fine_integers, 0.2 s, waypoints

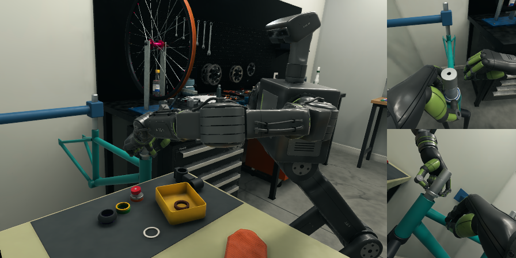R 526 -93 17, 62 36 -70, 61 33 72, 0, tips 14 41 124, 21 51 126, 4 50 125, -12 51 122, -28 53 109. L 525 -8 43, -28 -45 -85, -82 57 -3, 23, tips 16 -20 107, 17 -71 108, 6 -45 63, -10 -43 56, -22 -42 51. Base. Camera 414 896 414, -6 -96 -28, -100 4 6
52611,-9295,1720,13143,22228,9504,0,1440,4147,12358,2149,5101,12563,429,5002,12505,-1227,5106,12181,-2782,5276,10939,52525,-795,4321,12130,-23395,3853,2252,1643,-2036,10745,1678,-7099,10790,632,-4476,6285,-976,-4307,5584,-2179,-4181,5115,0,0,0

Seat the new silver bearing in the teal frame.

52579,-9221,1760,13143,22226,9514,0,1464,4379,12281,2041,4827,12446,435,4935,12472,-1227,5125,12180,-2758,5352,10938,52571,-844,2667,12199,-23393,3943,669,1610,-2562,10593,1859,-6340,10530,632,-4478,6276,-985,-4330,5561,-2144,-4186,5129,2,-6,2
